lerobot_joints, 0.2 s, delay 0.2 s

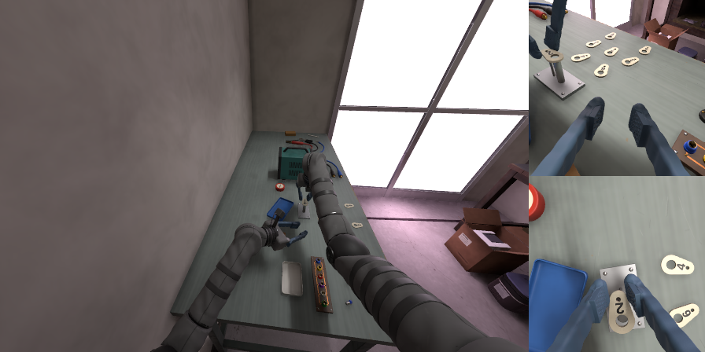R joints 53 -2 1 55 139 111 -27, 751 -233 77, 29 -4 -95, -15 -99 0, 19. L joints 18 -2 -33 95 55 -61 160, 554 -165 82, 44 -79 -42, -89 -44 -9, 30. Camera 108 -4 664, 82 -4 -58, -5 -100 0
{"right_j1.pos": 53.1, "right_j2.pos": -2.2, "right_j3.pos": 0.7, "right_j4.pos": 54.9, "right_j5.pos": 139.2, "right_j6.pos": 110.9, "right_j7.pos": -26.9, "right_grip.pos": 15, "left_j1.pos": 18.3, "left_j2.pos": -1.6, "left_j3.pos": -33.0, "left_j4.pos": 95.0, "left_j5.pos": 55.4, "left_j6.pos": -61.2, "left_j7.pos": 160.0, "left_grip.pos": 24}

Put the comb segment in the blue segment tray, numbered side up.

{"right_j1.pos": 54.6, "right_j2.pos": -9.2, "right_j3.pos": -3.3, "right_j4.pos": 54.2, "right_j5.pos": 131.2, "right_j6.pos": 111.7, "right_j7.pos": -9.0, "right_grip.pos": 11, "left_j1.pos": 13.4, "left_j2.pos": -1.6, "left_j3.pos": -30.0, "left_j4.pos": 102.4, "left_j5.pos": 56.0, "left_j6.pos": -67.2, "left_j7.pos": 160.9, "left_grip.pos": 24}
